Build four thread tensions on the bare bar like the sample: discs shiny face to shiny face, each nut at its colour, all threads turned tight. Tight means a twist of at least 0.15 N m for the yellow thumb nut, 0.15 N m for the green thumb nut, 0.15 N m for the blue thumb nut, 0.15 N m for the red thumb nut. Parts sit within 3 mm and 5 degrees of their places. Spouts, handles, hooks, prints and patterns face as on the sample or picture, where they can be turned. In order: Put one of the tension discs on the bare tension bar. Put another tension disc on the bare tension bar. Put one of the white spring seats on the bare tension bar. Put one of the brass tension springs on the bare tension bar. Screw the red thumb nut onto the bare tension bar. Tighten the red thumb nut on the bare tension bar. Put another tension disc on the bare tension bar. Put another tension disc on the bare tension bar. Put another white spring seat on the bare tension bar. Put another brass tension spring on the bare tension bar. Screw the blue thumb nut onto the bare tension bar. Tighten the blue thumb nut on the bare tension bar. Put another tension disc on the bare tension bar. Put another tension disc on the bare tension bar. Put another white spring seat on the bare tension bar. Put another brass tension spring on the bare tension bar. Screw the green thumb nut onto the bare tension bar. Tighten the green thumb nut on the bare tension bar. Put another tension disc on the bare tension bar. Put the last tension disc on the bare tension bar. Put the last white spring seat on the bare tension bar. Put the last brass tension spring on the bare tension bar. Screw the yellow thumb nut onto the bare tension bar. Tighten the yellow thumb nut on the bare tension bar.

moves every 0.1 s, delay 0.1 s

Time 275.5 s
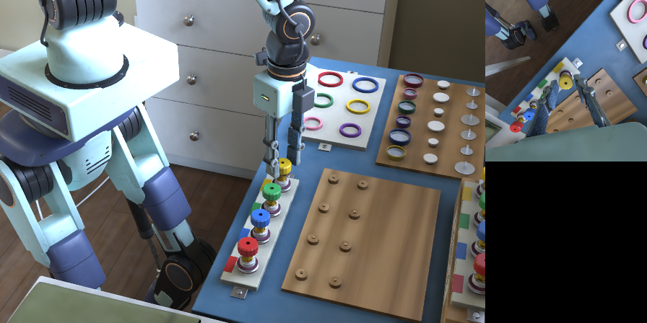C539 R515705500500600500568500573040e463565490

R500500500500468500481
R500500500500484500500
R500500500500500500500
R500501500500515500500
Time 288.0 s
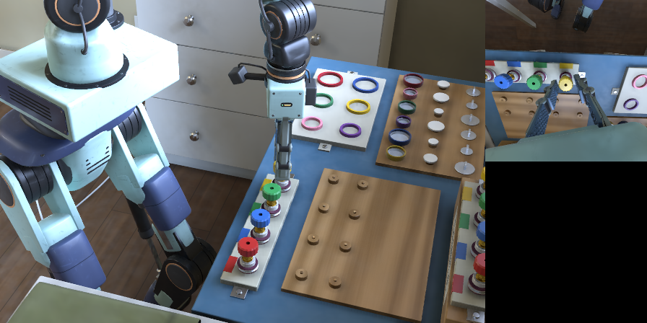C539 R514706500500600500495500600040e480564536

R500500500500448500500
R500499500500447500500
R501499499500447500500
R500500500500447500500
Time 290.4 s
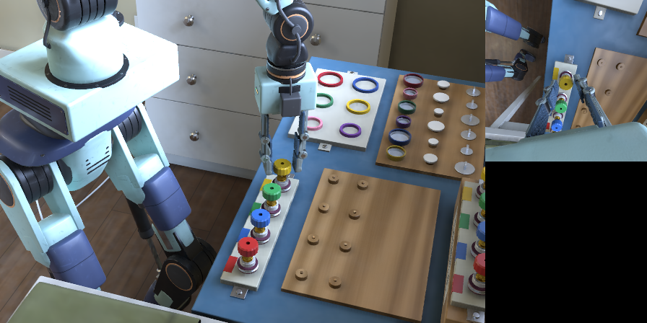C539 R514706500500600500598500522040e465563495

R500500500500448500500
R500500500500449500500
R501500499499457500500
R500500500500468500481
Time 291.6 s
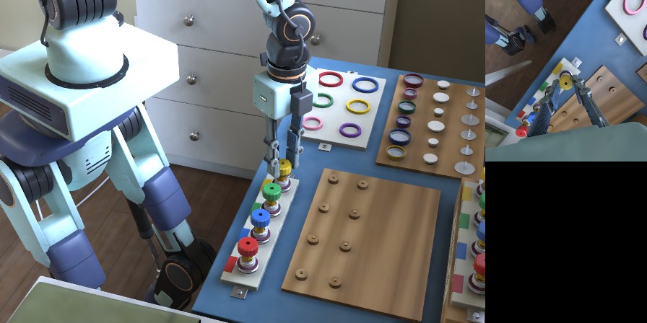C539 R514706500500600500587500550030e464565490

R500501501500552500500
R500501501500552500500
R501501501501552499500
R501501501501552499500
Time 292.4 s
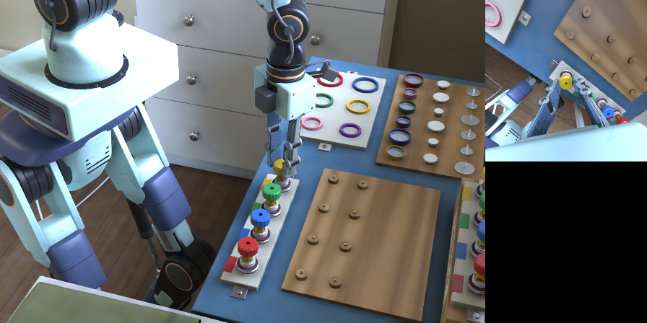C539 R514706500500600500548500412030e469561505

R502501501501552499500
R502501501501552499500
R502501500500552500500
R502501500500553500500
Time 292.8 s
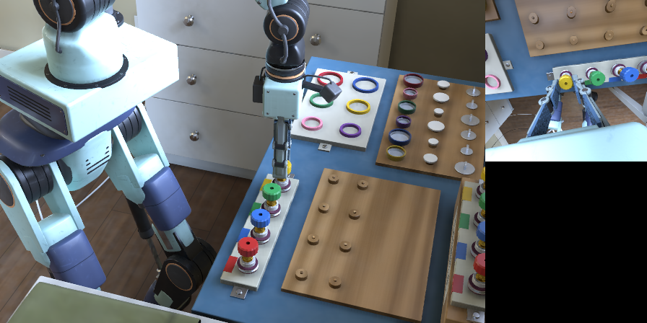C539 R514706500500600500470500404030e471560511

R502501500500553499500
R501501500500552499500
R501502499501551500500
R501502499501552500500
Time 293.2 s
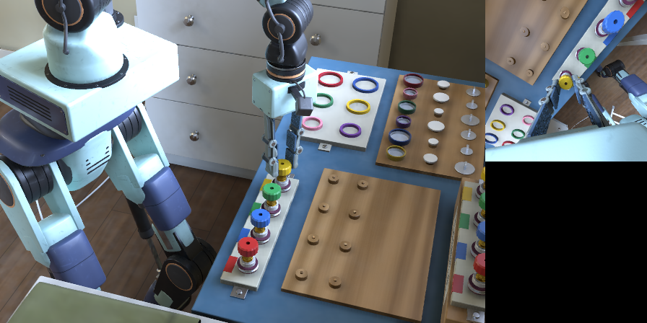C539 R514706501500600500411500455030e473560518

R501502499500553499500
R500502499499552499500
R500502499500552500500
R500502499500552500500
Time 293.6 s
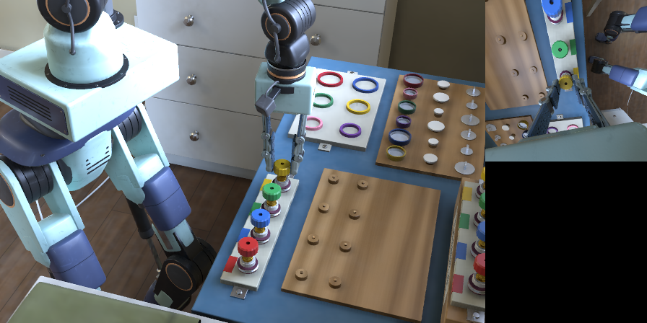C539 R515706501500600500405500532030e475561524

R499502499500553500500
R499502500500552500500
R499502500500552501500
R498502500500552501500
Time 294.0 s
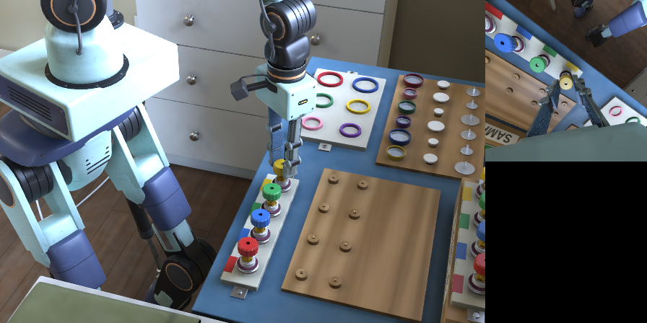C539 R515706500501600500457500590030e478562531

R498502500500552501500
R498502500500549501500
R498502501500530501500
R498502501500510501500
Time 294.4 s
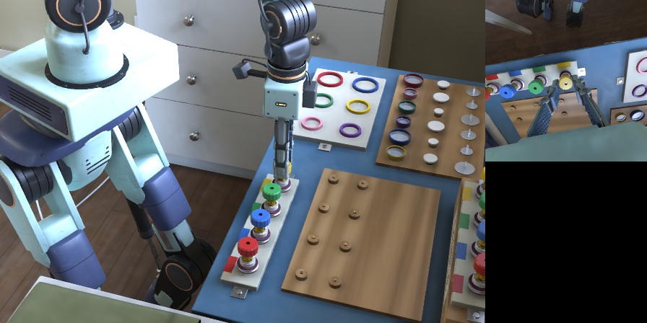C539 R515706500501600500529500596030e480564538

hold
hold
R498502501500496501510
R498502501500491501509
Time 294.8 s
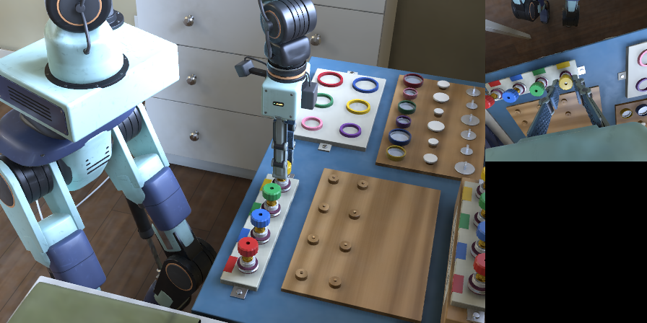C539 R515706500501600500532500595031e481565539

R499501500500480500500
R500500500500468500500
R500500500500457500500
R500500500500449500500
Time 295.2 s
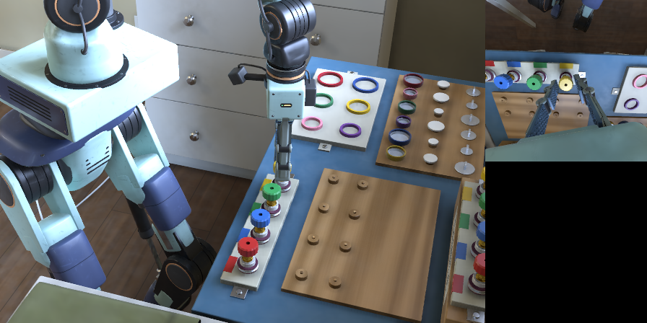C539 R515706500500600500495500600039e480564537

R499500500500447500500
R500500500500445500500
R501500500500445500500
R500500500500446500500
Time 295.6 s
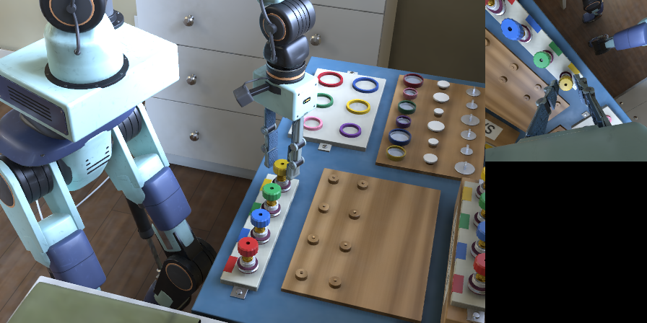C539 R515706500500600500424500565039e477562529

R500500500500446500500
R500500500500446500500
R501500500500446500500
R500499500500446500500
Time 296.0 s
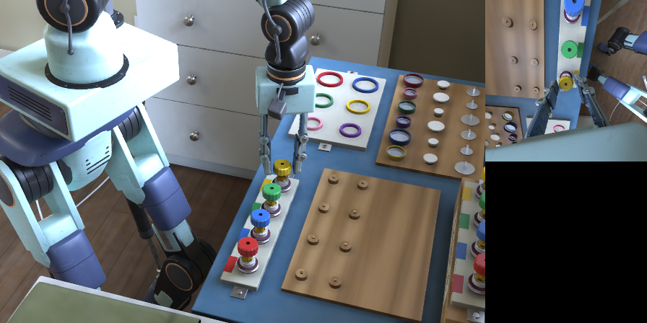C539 R515706501500600500401500487039e475561522

R500500500500447500500
R500500500500446500500
R500500499500446500500
R500500499499446500500
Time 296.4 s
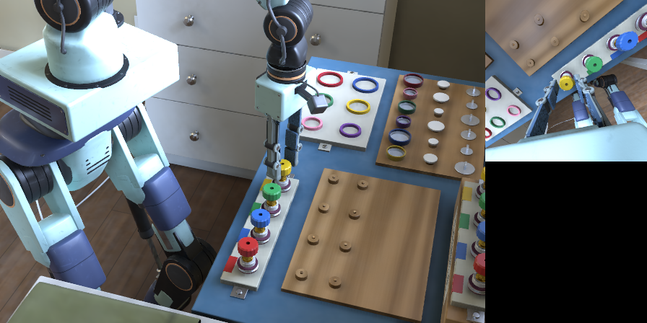C539 R515706500500600500443500418039e473560515

R500500500499446500500
R500500501500446500500
R500500500500446500500
R500500499500447500500
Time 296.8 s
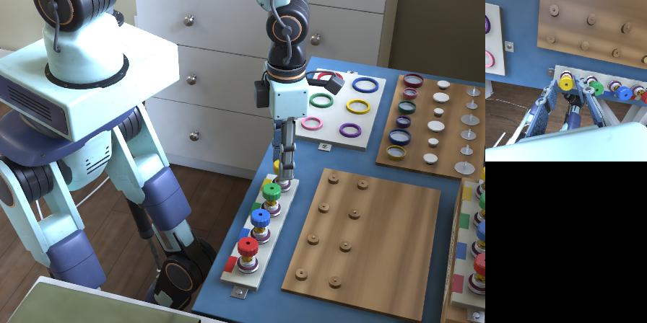C539 R515706500500600500522500402039e470561509

R500500500500446500500
R500500500500448500500
R500500500499456500500
R500500500500468500481
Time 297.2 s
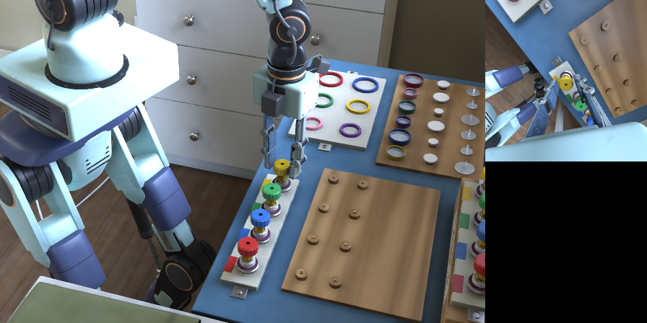C539 R515706500500600500585500448039e468562502

R500500500500484500500
R500500500500500500500
R500500501500515500500
R501500500500528500500
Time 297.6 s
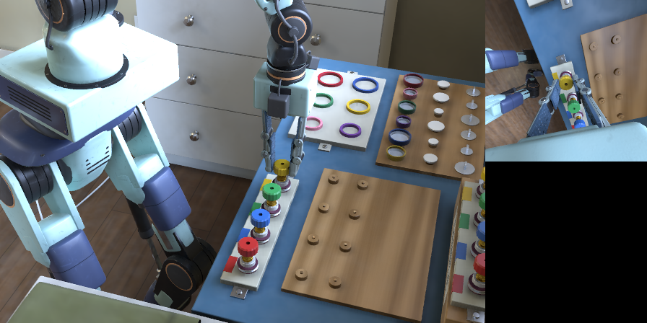C539 R514706500500600500592500462031e467562499

R501500500500539500500
R501500500500547500500
R501500501500551500500
R501500500500551500500
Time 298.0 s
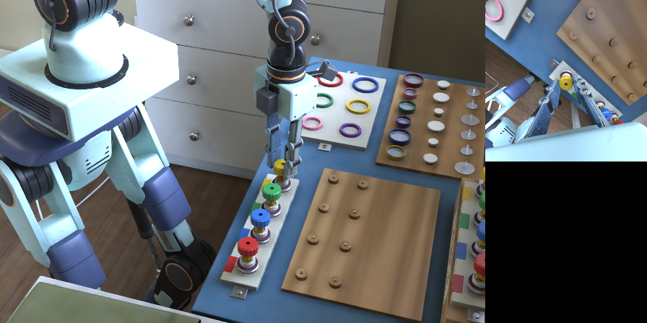C539 R514706500500600500553500415030e469561504

R501500500501550499500
R501500500501551499500
R501501500500550500500
R501501500501550500500
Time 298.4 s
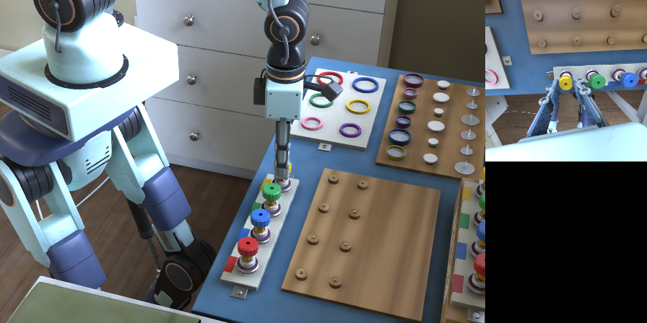C539 R514706500500600500479500402030e471561511

R501501500501550500500
R501501500501550500500
R501501500501550500500
R500501500501549500500
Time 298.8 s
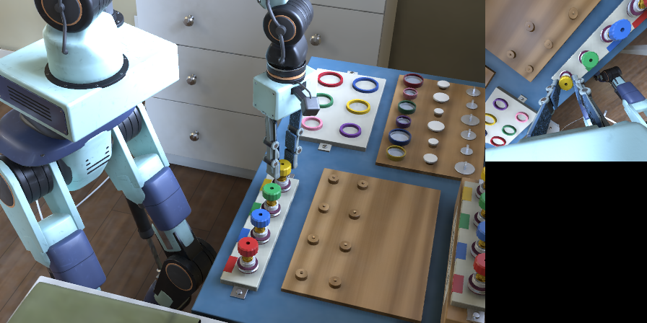C539 R514706500500600500417500444030e473560517

R500501500500540499500
R500501500500530499500
R500501500500526499500
R500501500500525499500
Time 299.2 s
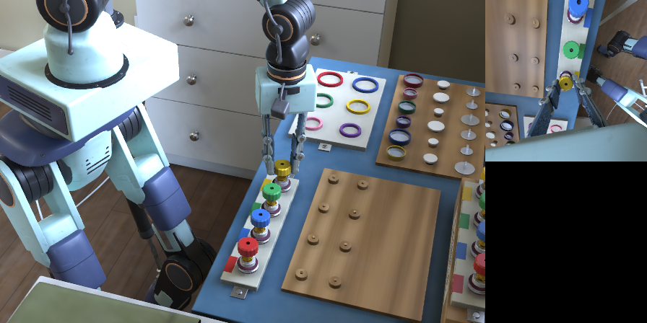C539 R515706500500600500400500498030e475561522

R500501500500525500500
R500501500501524500500
R500500500500497500500
hold
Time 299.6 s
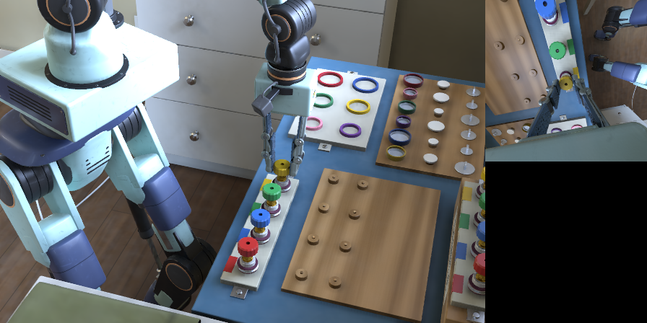C539 R515706500500600500404500529030e476561525

hold
hold
hold
R500500500500505500500
R500500500500510500500
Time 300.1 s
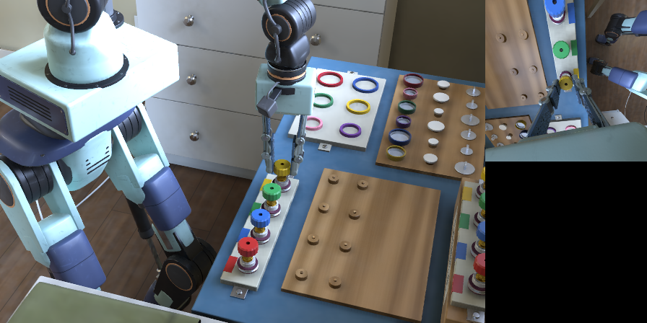C539 R515706500500600500402500520030e476561524

R500500500500508500500
hold
hold
R500500500500501500510
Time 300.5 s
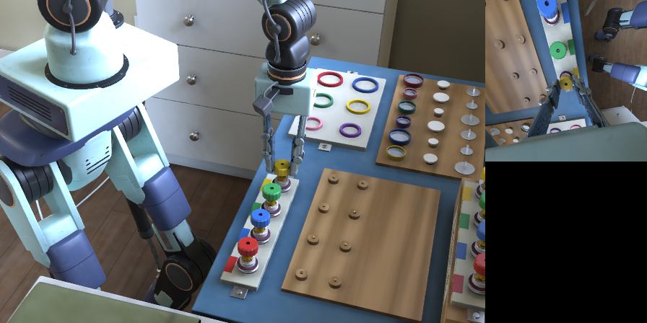C539 R515706500500600500404500528030e476561525

R500500500500501500509
hold
hold
hold
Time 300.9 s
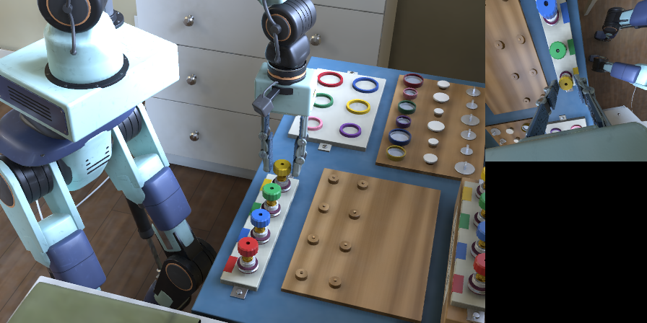C539 R515706500500600500404500529039e476561525

hold
R500498500
R500496500
R500493500
R500490500
R500486500
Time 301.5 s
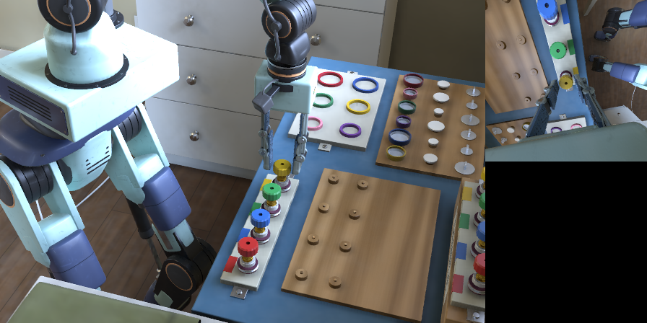C539 R515704500500600500404500529039e475560526

R500482500500499500540
R501479500500492500540
R502476499500485500540
R504476498500476501540
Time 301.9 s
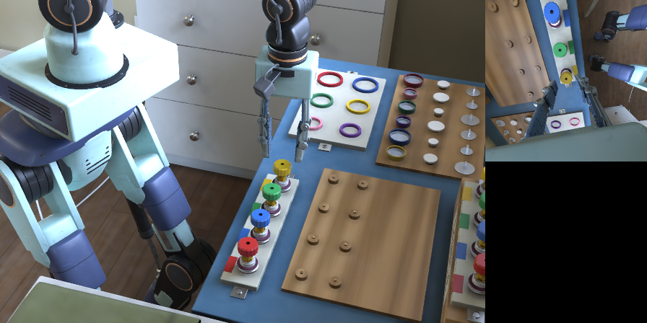C539 R515697500500600500403500524050e468557527

R507477498500468501540
R509479497500462500540
R508482497500460500540
R508484498500458500533
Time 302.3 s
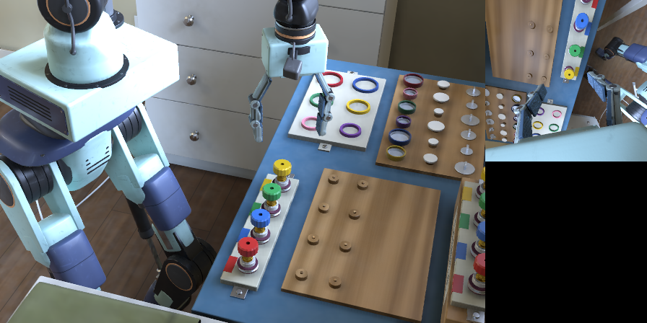C539 R518687499500600500402500479106e462554525

R508487498500458500500
R507490498500460500500
R505492499500463501500
R503495499500468500500
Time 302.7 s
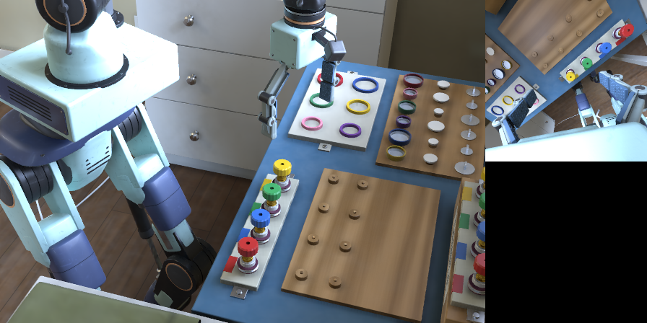C539 R521680498500600500434500425138e459553523

R501497499500474500500
R501498500500485500500
R501499500
hold
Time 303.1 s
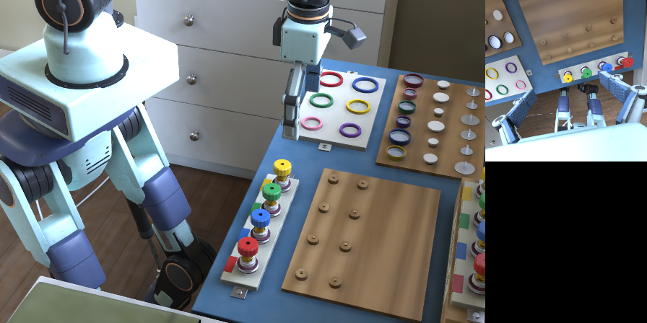C539 R522679498500600500467500405138e458553522

hold
hold
hold
hold
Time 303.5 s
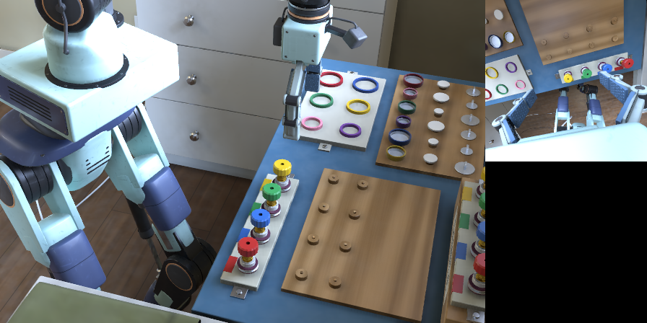C539 R522679498500600500467500405138e458553522

hold
hold
hold
hold
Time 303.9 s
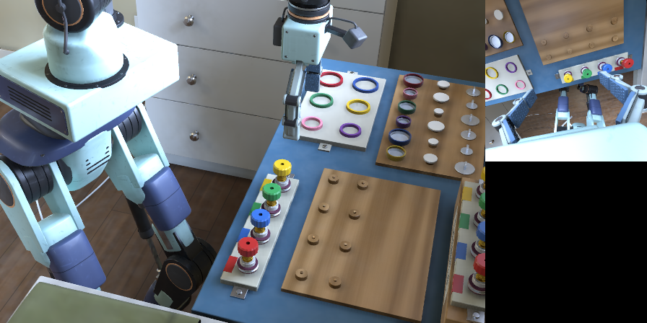C539 R522679498500600500467500406138e458553522

done
